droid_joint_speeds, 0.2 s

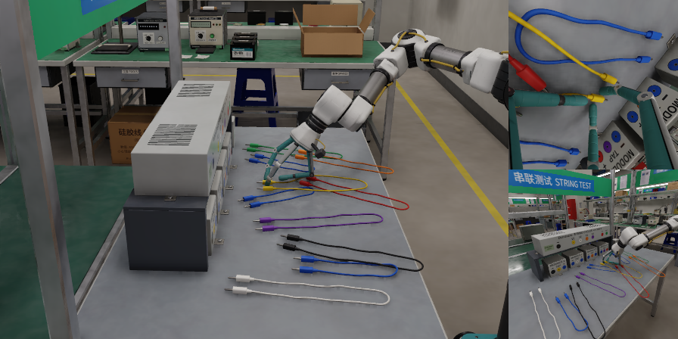R joints 110 62 -122 121 45 -53 75, 692 -277 787, 58 3 -82, 82 4 58, 24, tips 0 -16 168, 18 8 199, -17 9 200. Torso joints 223. Base. Camera 674 1190 1460, 4 -92 -40, -100 -4 0

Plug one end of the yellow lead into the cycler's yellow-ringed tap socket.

[0.00, 0.01, 0.00, 0.03, -0.01, -0.02, 0.01, 0.86, 0.000, 0.000, 0.000, 0.000, 0.000, 0.000, 0.004, 0.014, -0.002, 0.000, 0.000, 0.000, 0.00]
